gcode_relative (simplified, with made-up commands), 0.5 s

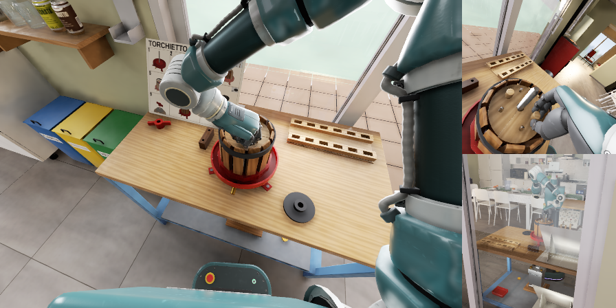R 440 -12 201, 9 -7 -99, -4 -100 7, 9, tips 16 34 124, 25 59 126, 6 55 124, -10 43 56, -22 42 51. Base. Camera 126 4 572, 58 4 -81, 6 -100 0

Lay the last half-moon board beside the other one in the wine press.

G91 G1 X-0.2 Y0.3 Z10.7 A0.0 B0.0 C0.0 S15.7
M100 (thumb) -2.7 -18.1 5.3
M100 (index) 2.9 13.1 3.3
M100 (middle) 0.0 9.2 2.1
